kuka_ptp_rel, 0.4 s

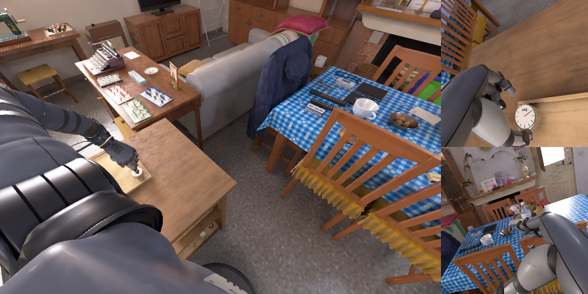R joints -10 46 64 126 82 -75 51, 408 -452 528, 61 63 -48, 78 -59 22, 96, tips 15 -12 123, 21 106 124, 4 106 125, -13 107 122, -28 104 102. L joints -19 94 -44 71 -15 59 35, 232 592 102, 2 4 -100, -20 98 3, 40, tips 15 -9 124, 15 -84 125, 6 -44 74, -10 -40 66, -21 -39 59. Torso joints 862. Base. Head 35 51. Camera 113 44 748, 52 36 -78, 57 -82 0

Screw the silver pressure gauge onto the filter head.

R: PTP_REL {A1 0.01, A2 0.03, A3 -0.12, A4 -0.09, A5 -0.05, A6 0.07, A7 -0.03}
L: PTP_REL {A1 3.74, A2 -7.84, A3 4.29, A4 -7.12, A5 -7.94, A6 3.54, A7 8.60}
